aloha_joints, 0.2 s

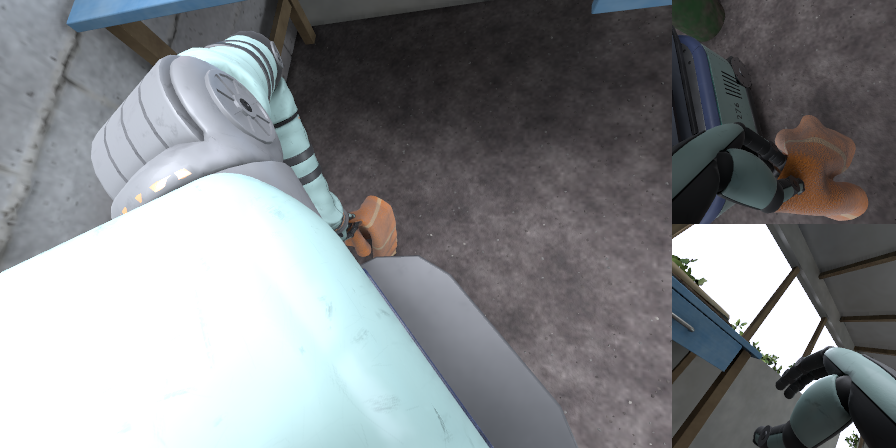R joints 7 51 -15 113 72 23 -30, 544 -271 662, 77 38 -51, 56 0 83, 40, tips 12 13 104, 18 66 105, 4 66 105. L joints 35 61 -109 101 153 47 137, 152 357 338, 56 28 -78, 67 40 62, 0, tips 16 -34 103, 18 -49 106, 2 -46 104. Torso joints 66. Base. Head 57 63. Camera 218 53 1115, -13 38 -92, 77 -54 -33
[0.609, 1.073, -1.905, 1.756, 2.677, 0.827, 2.385, 0.01, 0.016, -0.034, 0.103, 0.018, -0.049, 0.106, 0.002, -0.046, 0.104, 0.121, 0.889, -0.261, 1.969, 1.248, 0.407, -0.520, 0.50, 0.012, 0.013, 0.104, 0.018, 0.066, 0.105, 0.004, 0.066, 0.105, 0.066, 0.000, 0.000, 0.000, 0.999, 1.101]

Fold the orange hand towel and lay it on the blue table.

[0.647, 1.124, -1.956, 1.823, 2.652, 0.837, 2.275, 0.00, 0.019, -0.071, 0.079, 0.016, -0.019, 0.089, 0.004, -0.033, 0.097, 0.122, 0.890, -0.261, 1.969, 1.248, 0.407, -0.520, 0.50, 0.012, 0.013, 0.104, 0.018, 0.066, 0.105, 0.004, 0.066, 0.105, 0.066, 0.000, 0.000, 0.000, 0.997, 1.099]
